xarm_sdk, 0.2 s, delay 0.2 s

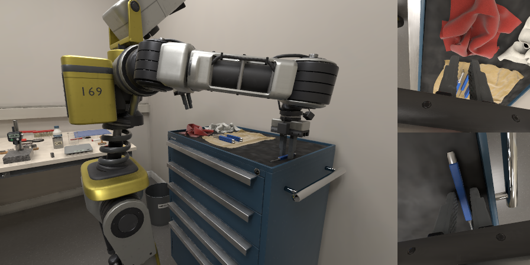R 491 -277 410, 0 0 -100, -1 -100 0, 19. L 410 248 547, 19 -16 -97, 98 8 18, 16. Base. Camera -117 -626 614, 55 81 -20, 83 -56 0
right.set_servo_cartesian([490.6, -276.6, 409.6, -179.7, 0.1, -0.5])
right.set_gripper_position(151)
left.set_servo_cartesian([409.7, 248.0, 547.2, 169.7, 10.1, 93.0])
left.set_gripper_position(122)
base.move(0.0, 0.0, 0.0)

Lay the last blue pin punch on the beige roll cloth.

right.set_servo_cartesian([490.7, -276.9, 410.0, -179.7, 0.0, -0.5])
right.set_gripper_position(4)
left.set_servo_cartesian([409.7, 247.8, 547.1, 169.7, 10.1, 93.0])
base.move(0.0, 0.1, 0.0)
